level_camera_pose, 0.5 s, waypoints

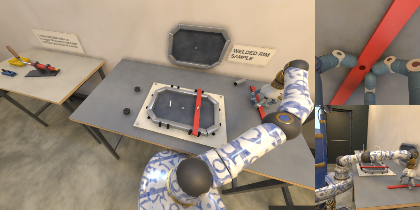R 596 558 465, -5 100 1, -97 -5 24, 20, tips 0 -25 133, 10 11 129, -10 11 129. Base. Camera 561, 0 77 64, 100 0 0
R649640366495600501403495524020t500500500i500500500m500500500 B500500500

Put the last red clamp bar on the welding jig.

R641620366498600503403498524006t500519487i500486495m500486495
